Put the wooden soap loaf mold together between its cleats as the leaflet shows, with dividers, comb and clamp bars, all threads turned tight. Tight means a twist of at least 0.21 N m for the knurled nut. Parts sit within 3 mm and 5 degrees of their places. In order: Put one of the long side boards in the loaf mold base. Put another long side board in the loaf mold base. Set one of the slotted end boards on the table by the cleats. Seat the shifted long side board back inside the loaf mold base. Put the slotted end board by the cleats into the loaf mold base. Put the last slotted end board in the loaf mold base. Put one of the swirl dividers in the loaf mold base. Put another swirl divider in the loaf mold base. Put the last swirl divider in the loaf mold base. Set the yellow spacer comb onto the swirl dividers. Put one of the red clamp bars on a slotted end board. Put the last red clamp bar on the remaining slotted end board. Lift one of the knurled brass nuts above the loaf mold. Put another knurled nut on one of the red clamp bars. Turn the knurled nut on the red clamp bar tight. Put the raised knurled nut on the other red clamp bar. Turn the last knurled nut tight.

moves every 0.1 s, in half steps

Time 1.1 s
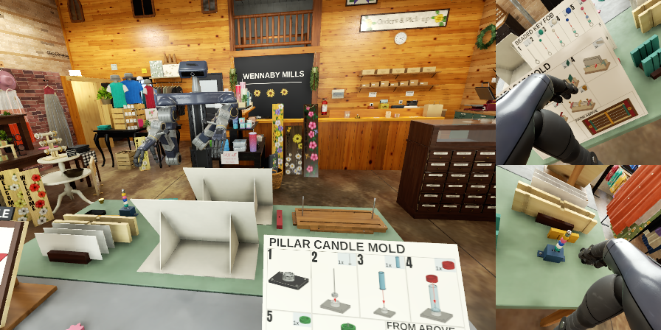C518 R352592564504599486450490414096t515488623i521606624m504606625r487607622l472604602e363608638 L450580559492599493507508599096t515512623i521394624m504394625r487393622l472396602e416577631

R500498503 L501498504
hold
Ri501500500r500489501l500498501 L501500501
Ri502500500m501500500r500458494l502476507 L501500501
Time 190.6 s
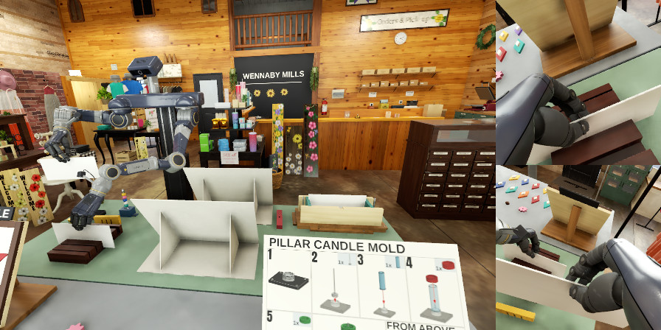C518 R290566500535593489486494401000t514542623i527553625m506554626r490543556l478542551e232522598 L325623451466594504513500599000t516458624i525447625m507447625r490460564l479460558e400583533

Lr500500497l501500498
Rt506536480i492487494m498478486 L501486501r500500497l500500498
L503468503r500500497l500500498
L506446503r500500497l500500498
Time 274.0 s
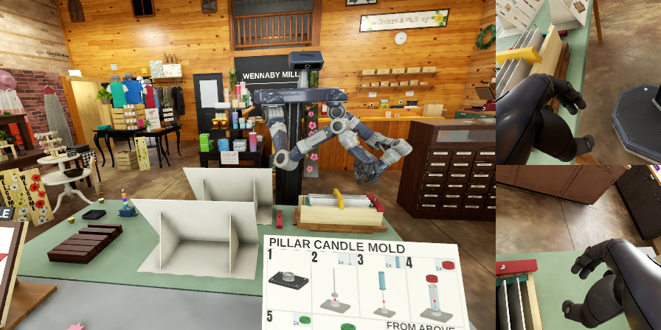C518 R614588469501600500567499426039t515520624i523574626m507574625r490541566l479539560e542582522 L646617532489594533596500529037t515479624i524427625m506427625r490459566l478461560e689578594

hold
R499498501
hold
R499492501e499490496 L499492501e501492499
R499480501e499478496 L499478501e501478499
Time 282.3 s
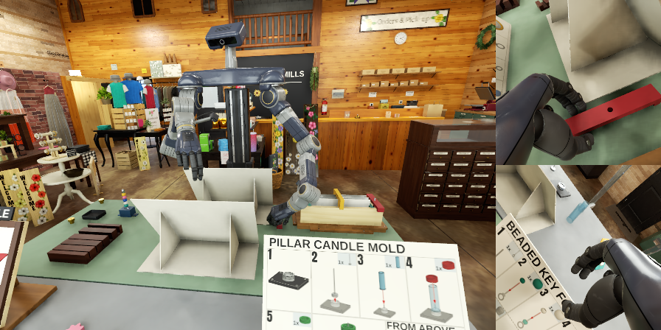C518 R453562425500600500530500405039t515520624i523574626m507574625r490541566l479539560e410556504 L529644482504594534599500487031t515476624i524430626m506430625r490459566l478461560e569566525

Lt500495500i500506500m500505500
Lt500496500i500506500m500505500
Lt500496500i500506500m500505500
Lt500501500i500500499m500502500
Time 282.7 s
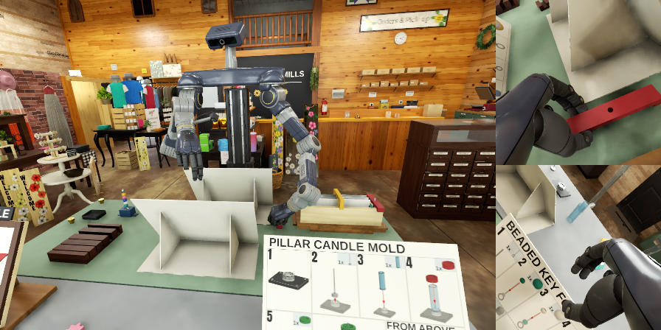C518 R453562425500600500530500405039t515520624i523574626m507574625r490541566l479539560e410556504 L529644482504594534599500487023t515473625i524436626m506435626r490459566l478461560e569566525

Lt500495499i499503499m500501499l500500499
Lt501489497i499504498m500503498r500500497l501500497
Li499505499
Li499505499m500504499r500500497
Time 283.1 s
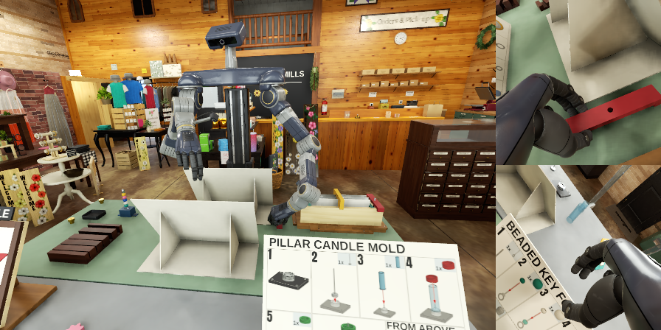C518 R453562425500600500530500405039t515520624i523574626m507574625r490541566l479539560e410556504 L529644482504594534599500487022t515472624i524435625m506435625r490460563l479461557e569566525

Li499506499r500500497l501500497
hold
Lr500500497
Lr500500497l500500498
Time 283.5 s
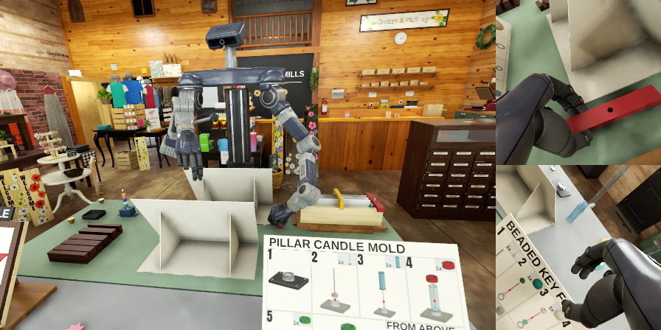C518 R453562425500600500530500405039t515520624i523574626m507574625r490541566l479539560e410556504 L529644482504594534599500487022t515472624i524435626m506435625r490460560l479461555e569566525

L499496501
L501482501
L504462502r500499498l500499498
L511438503e528484510
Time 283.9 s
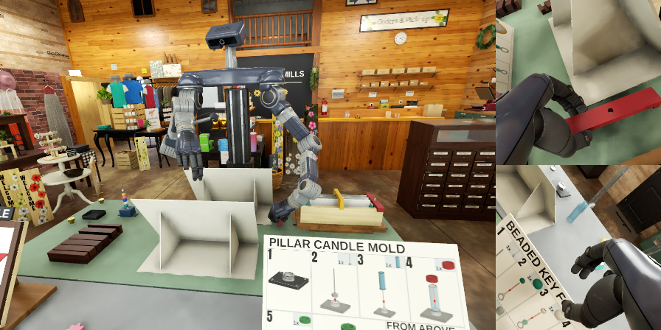C518 R453562425500600500530500405039t515520624i523574626m507574625r490541566l479539560e410556504 L529639482504594534599500487022t515472624i524435626m506435625r491459558l479460552e570565526

L520422504e535478511
L530412503r499499499l500499499e533476513
L535410503501498501500e532474511
L542412502e534470510
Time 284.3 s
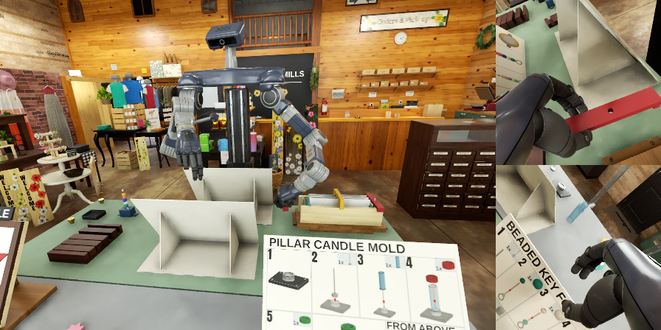C518 R453562425500600500530500405039t515520624i523574626m507574625r490541566l479539560e410556504 L537620482503594533599501488022t515472624i524435626m506435625r490458557l478459551e578560530

L548418502r500499499l500499500
L558430504
L565448503
L562476503
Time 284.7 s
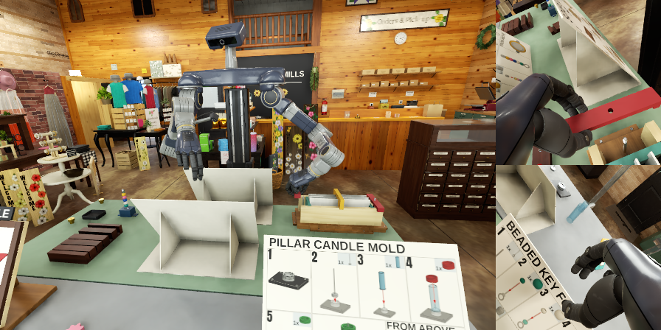C518 R453562425500600500530500405039t515520624i523574626m507574625r490541566l479539560e410556504 L550606482503594533599501488022t515472624i524435626m506435625r490458556l478458551e585554533

L552504504
L532522503
L513526502
L501516501
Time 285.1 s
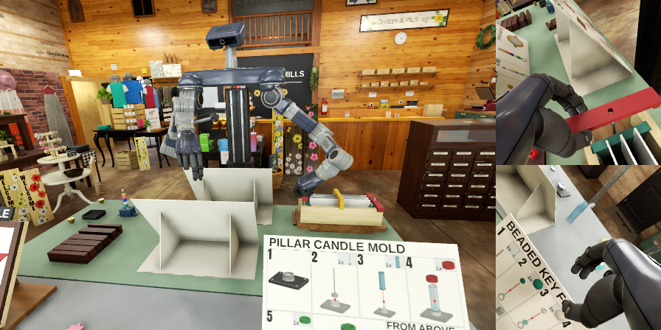C518 R454562425500600500530500405039t515520624i523574626m507574625r490541566l479539560e410556504 L556611482503594534599501488022t515472624i524435626m506435625r490458556l478458551e585553533

hold
hold
hold
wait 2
L497502503503500500500e503494492
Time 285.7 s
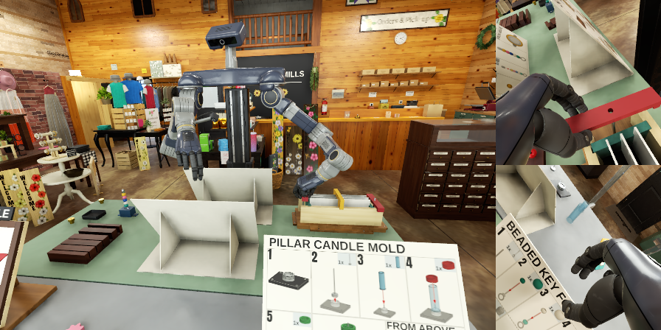C518 R453562425500600500530500405039t515520624i523574626m507574625r490541566l479539560e410556504 L556611482503594534599501488022t515472624i524435626m506435625r490458556l478458551e585553533

L497508503
L499510501506498500500
L500512503507498499500
L500510503
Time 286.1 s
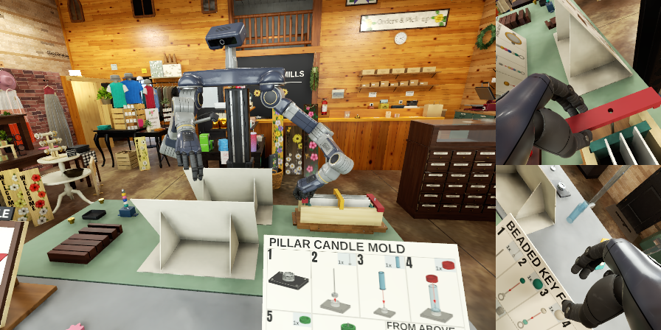C518 R453562425500600500530500405039t515520624i523574626m507574625r490541566l479539560e410556504 L556613482503592538599501489022t515472624i524435626m506435625r490458556l478458551e585553530

L497508503
L497506503500500500500
L498506504
L500508503
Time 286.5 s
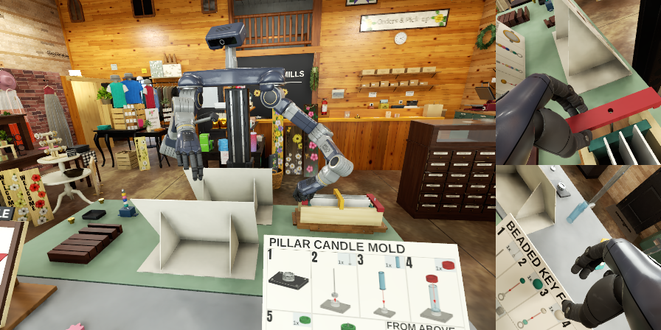C518 R453562425500600500530500405039t515520624i523574626m507574625r490541566l479539560e410556504 L556615482503592538599501489022t515472624i524435626m506435625r490458556l478458551e584553530

L499508501500500500500
L499506501
L499504501
L497502503
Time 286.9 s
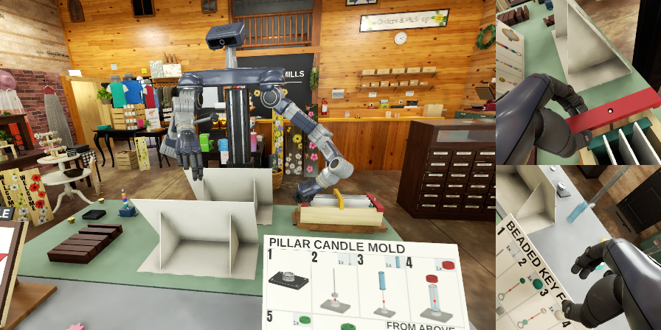C518 R453562425500600500530500405039t515520624i523574626m507574625r490541566l479539560e410556504 L556617482503592539599502489022t515472624i524435626m506435625r490458556l478458551e584554529

L497500503
hold
hold
L499504501
L499510501
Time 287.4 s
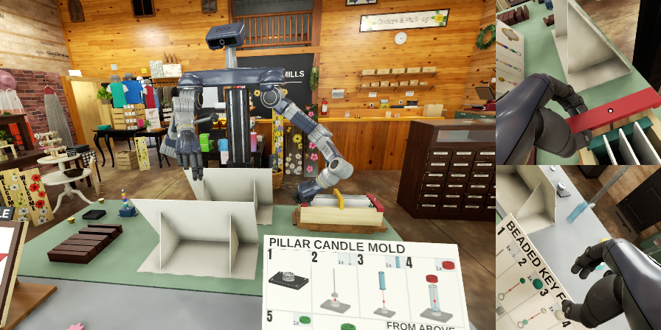C518 R453562425500600500530500405039t515520624i523574626m507574625r490541566l479539560e410556504 L556618482503592539599501489022t515472624i524435626m506435625r490458556l478458551e584554529

L497512503
L498510504
L498506504
hold
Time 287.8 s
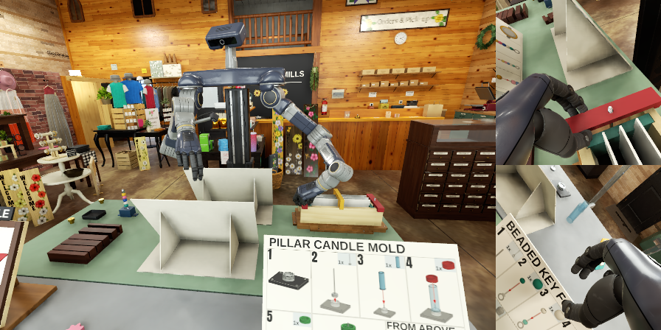C518 R453562425500600500530500405039t515520624i523574626m507574625r490541566l479539560e410556504 L556620482503592539599502489022t515472624i524435626m506435625r490458556l478458551e583555529

hold
Lt500496499i500503499m500502499
Lt500499500i500499500m500500501
Lt500501500i500498500m500498500
Lt500503500i500497500m500497500
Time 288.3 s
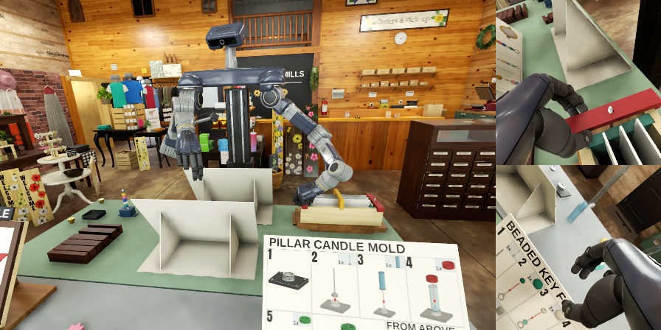C518 R453562425500600500530500405039t515520624i523574626m507574625r490541566l479539560e410556504 L556620482503592538599501489024t515473624i524434626m506434626r490458556l478458551e583555529

Lt500504500i500497500m500496499
Lt500505500i500495500m500496500r500501502l500501501
Lt500505500m500497500r500503503l500500503
Lt500505500i500498500r500502506l500501503
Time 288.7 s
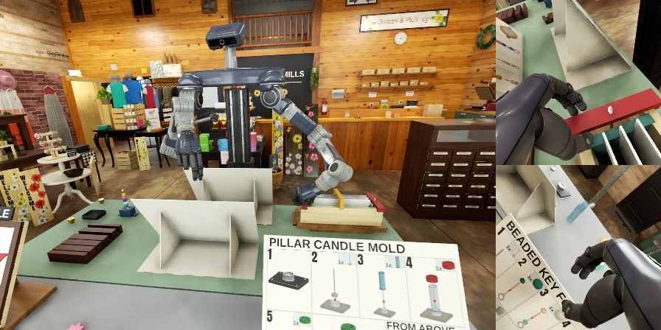C518 R453562425500600500530500405039t515520624i523574626m507574625r490541566l479539560e410556504 L556620482503592539599501489032t515477624i524429626m506429626r490459558l478459552e583555529

Lr500501504l501502506
Lr500500503
R497498506 L499488501r500500502l500500503
R498498510 L499470501r500500502l500500502
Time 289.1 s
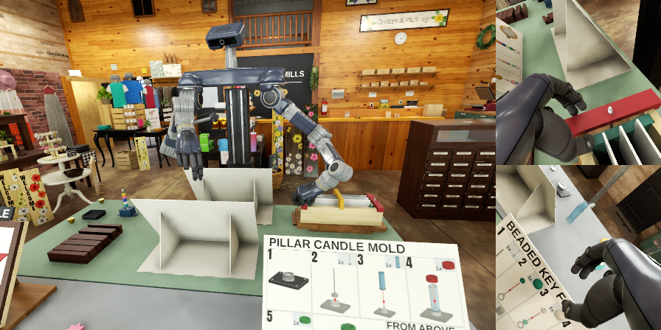C518 R453562426500600500530500405039t515520624i523574626m507574625r490541566l479539560e410556504 L556620482503592539599501489036t515480624i524429626m506429626r490460562l479461558e583555529

R500498511 L492450497500496500500t500498500r500500502
R500496511 L483436488497490500500r500500502e513484502
R497496508 L471430475494484500500t500501500i500497500m500497500r500500502l501500501e511484498
R497498506 L456434461493474501500e505492493
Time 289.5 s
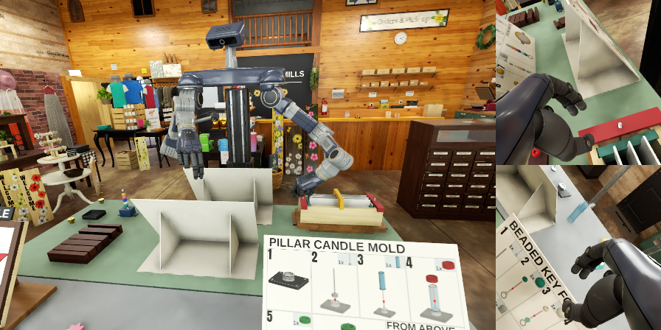C518 R454562427500600499530499405039t515520624i523574626m507574625r490541566l479539560e409556504 L553607479501593537600501496035t515479624i524428626m506428626r490460565l479461559e585552530

L445438453492468500500
L441440451490466498500
L438444454490464498500
L437448458490464498500
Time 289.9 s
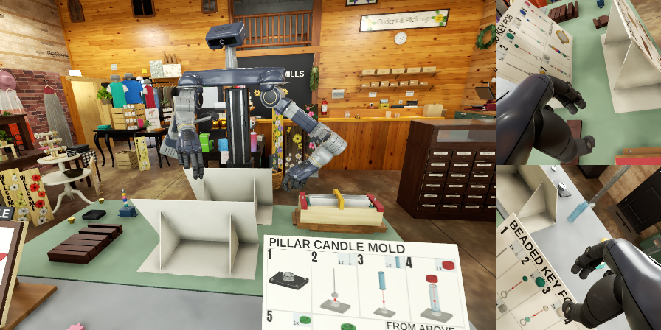C518 R454562427500600500530500405039t515520624i523574626m507574625r490541566l479539560e409556504 L540594467493595529598501521039t515481624i524426626m506426626r490460566l479461560e585552529

L435452462492464497500
L433454466492464497500
L432458473492464497500e495502491
L430462477490464495500e496502490
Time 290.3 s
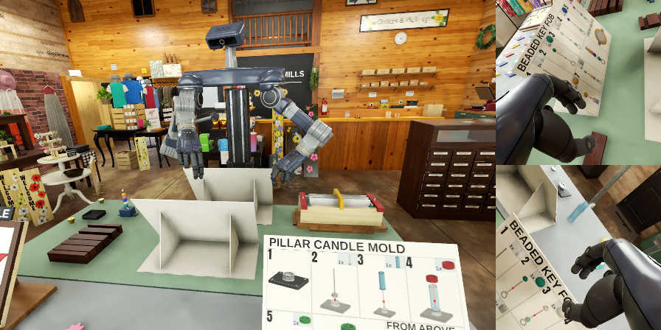C518 R454562427500600500530500405039t515520624i523574626m507574625r490541566l479539560e409556504 L526584459489597521588500547039t515481624i524426626m506426626r490460566l479461560e583553527

L430468486490464495500e493504487
L428474493492464494500
L425478498492464494500
L423482503493464493500
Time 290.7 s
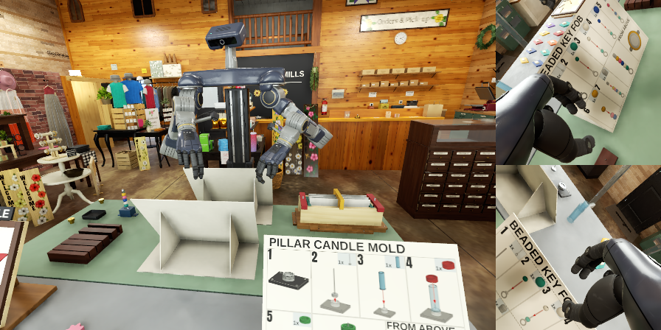C518 R454562427500600500530500405039t515520624i523574626m507574625r490541566l479539560e409556504 L513579456489599513575500566040t515481624i524426626m506426626r490460566l479461560e581554523

L423486508493464493500
L422490515493464493500
L421492521495464494500
L421496524496464493500e445506434
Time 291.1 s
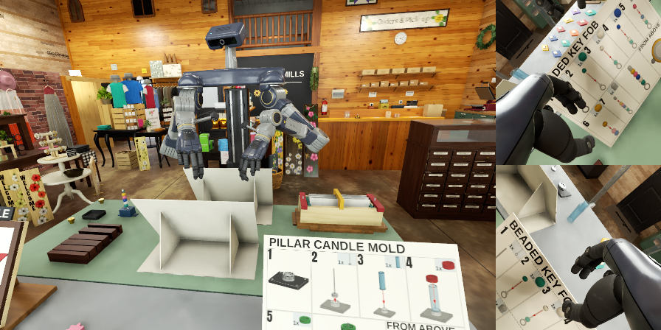C518 R454562427500600500530500405039t515520624i523574626m507574625r490541566l479539560e409556504 L494576458493600505552500586040t515481624i524426626m506426626r490460566l479461560e574557514

L421500524496464490500e432502427
L423502525496464490500e418500426
L431500526496468493500
L447500522496476496500
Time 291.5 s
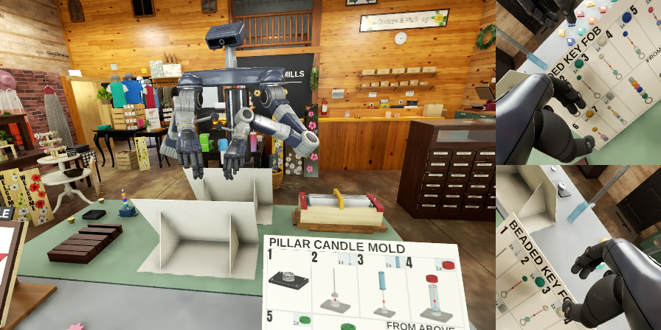C518 R453562427500600500530500405039t515520624i523574626m507574625r490541566l479539560e409556504 L477576462498600501528500596040t515481624i524426626m506426626r490460566l479461560e557557498

L468500516497486497500
L488500508
L500500503500498500500
hold
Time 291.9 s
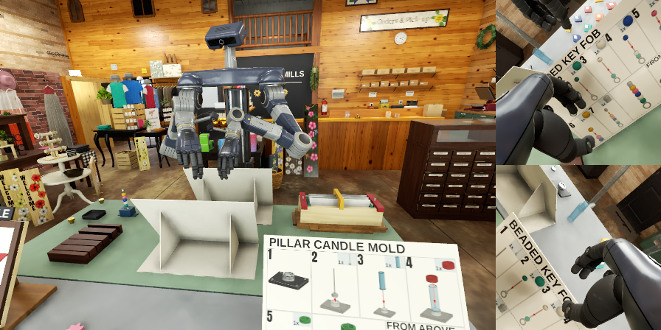C518 R453562427500600500530499405039t515520624i523574626m507574625r490541566l479539560e409556504 L473577464500600500521500598040t515481624i524426626m506426626r490460566l479461560e551557495

hold
hold
hold
B499497500
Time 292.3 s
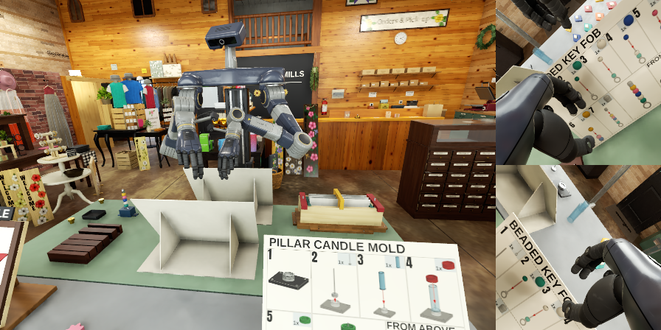C518 R453562427500600500530500405039t515520624i523574626m507574625r490541566l479539560e409556504 L473577464500600500521500598040t515481624i524426626m506426626r490460566l479461560e551557495

L500498503 B498492500
B496485500
B494479500
B492474500
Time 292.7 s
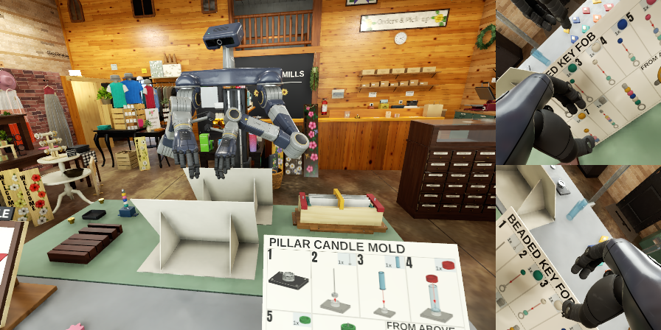C518 R449562429500600500530500405039t515520624i523574626m507574625r490541566l479539560e404556507 L469577466499600500521500598040t515481624i524426626m506426626r490460566l479461560e545557498

B490468500
B489463500
B488458501
B486454501
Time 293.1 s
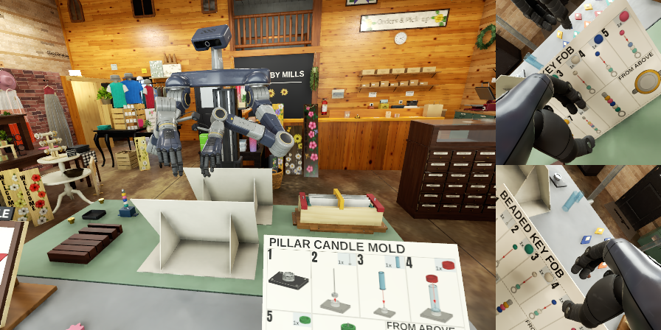C518 R433562436500600500530500405039t515520624i523574626m507574625r490541566l479539560e389556513 L453577473500600500521500598040t515481624i524426626m506426626r490460566l479461560e530557504

B485449500
B484445500
B483442501
B482439501
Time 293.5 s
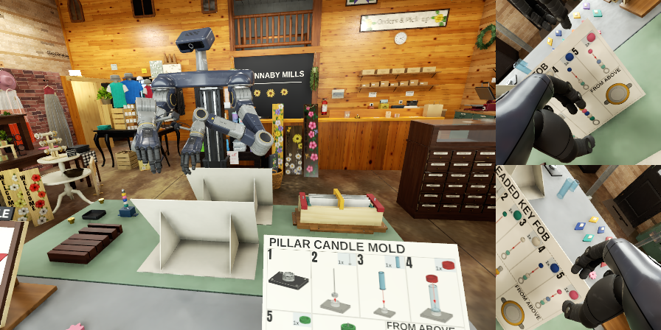C518 R410562446500600500530500405039t515520624i523574626m507574625r490541566l479539560e366556523 L430577483500600500521500598040t515481624i524426626m506426626r490460566l479461560e508557515

B481437500
B481435500
B480433500
B480432501
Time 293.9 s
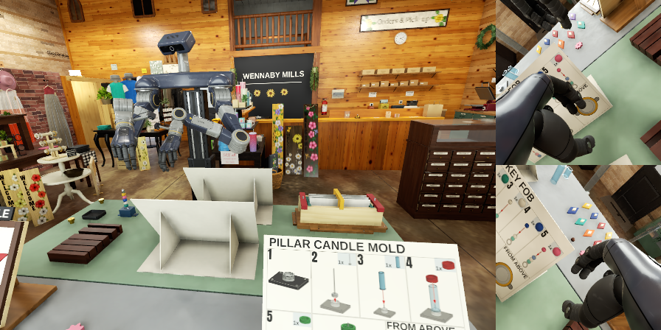C518 R383562458500600500530500405039t515520624i523574626m507574625r490541566l479539560e339556535 L403577495500600500521500598040t515481624i524426626m506426626r490460566l479461560e480557527

B480431501
B480432500
B480432500
B480434500
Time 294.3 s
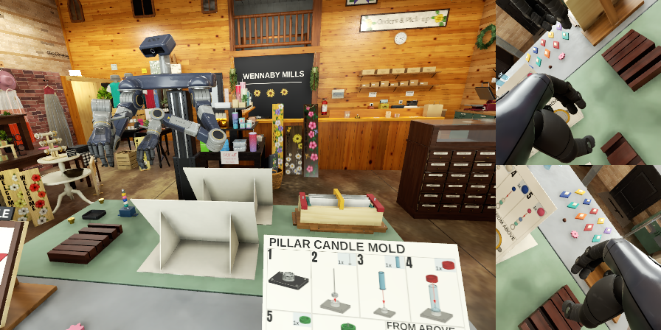C518 R354562471500600500531499405039t515520624i523574626m507574625r490541566l479539560e310556547 L374577507500600500521500598040t515481624i524426626m506426626r490460566l479461560e451557539

B481435501
B482438501
B483440501
B483443500
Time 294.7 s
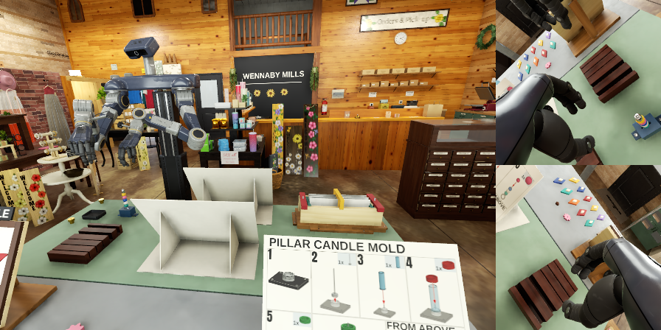C518 R327562482500600500531499405039t515520624i523574626m507574625r490541566l479539560e283556558 L347577519500600500521500598040t515481624i524426626m506426626r490460566l479461560e425557551

B484447500
B485452500
B487456500
B488460501
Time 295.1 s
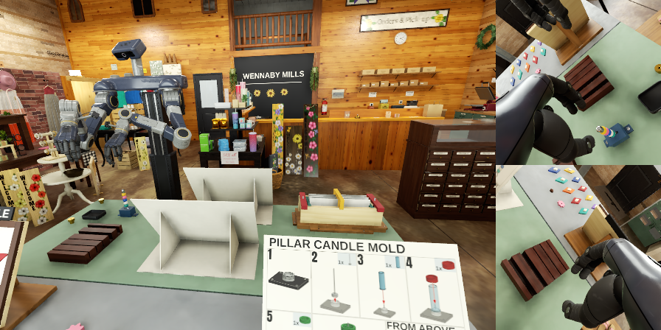C518 R306562491501600499531499405039t515520624i523574626m507574625r490541566l479539560e262556568 L326577528500600500521500598040t515481624i524426626m506426626r490460566l479461560e404557560

B490465501
B492471500
B493476500
B494482500
